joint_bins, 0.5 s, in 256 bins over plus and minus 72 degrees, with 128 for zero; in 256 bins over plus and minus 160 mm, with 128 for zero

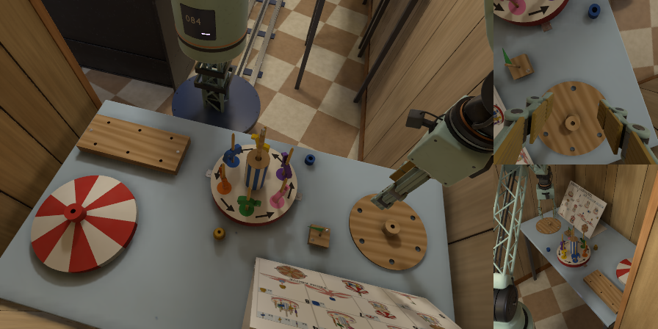R joints -47 52 82 0 47 -14, 648 651 161, -2 -3 -100, -87 49 0, 74. Torso joints 150. Camera 994 367 733, -48 -8 -88, -25 97 5

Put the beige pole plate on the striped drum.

126 144 107 128 132 130 108 128
